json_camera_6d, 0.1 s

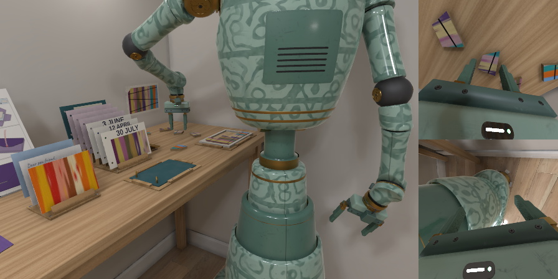R 487 298 979, -30 73 61, 92 40 -3, 110. L -144 -57 1314, 2 96 28, -100 0 8, 52. Base. Camera 1139, -2 -96 -28
{"right": {"position": [0.487, 0.298, 0.979], "rotation": [0.263, -0.551, 0.792, 0.918, 0.395, -0.029], "gripper": 0.110}, "left": {"position": [-0.144, -0.057, 1.314], "rotation": [-0.076, 0.279, -0.957, -0.997, 0.000, 0.079], "gripper": 0.052}, "base": [0.000, 0.000, 0.000]}

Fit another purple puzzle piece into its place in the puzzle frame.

{"right": {"position": [0.487, 0.298, 0.979], "rotation": [0.263, -0.551, 0.792, 0.918, 0.395, -0.029], "gripper": 0.110}, "left": {"position": [-0.144, -0.048, 1.318], "rotation": [-0.075, 0.280, -0.957, -0.997, -0.001, 0.077], "gripper": 0.052}, "base": [0.000, 0.000, -0.001]}
